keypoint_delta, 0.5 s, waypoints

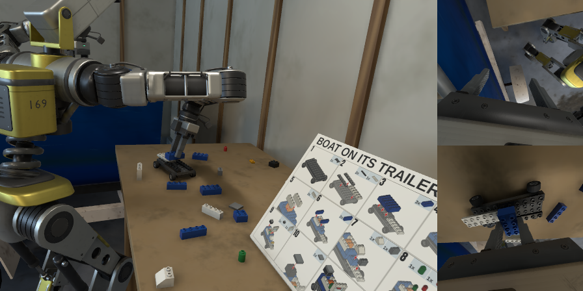R -127 342 1064, -26 95 -18, 58 0 -81, 30. L -536 106 1230, 0 100 0, -3 0 -100, 86. Base. Camera 419, 2 27 96, 100 -9 0

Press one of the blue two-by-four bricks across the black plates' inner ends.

R499508501517500473482500523 B500500500
